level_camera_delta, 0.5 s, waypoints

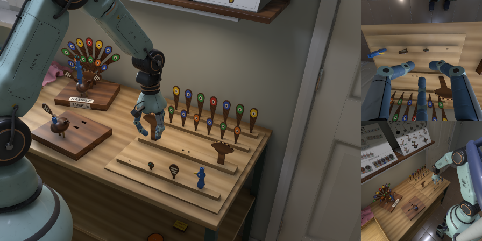R -65 737 1028, 6 100 -5, -51 8 85, 36, tips 0 -26 147, 23 13 146, -23 14 147. Base. Camera 919, 2 56 83, 100 -3 0

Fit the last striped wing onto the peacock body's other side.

R567572451503498509499t500500500i500500500m499500500
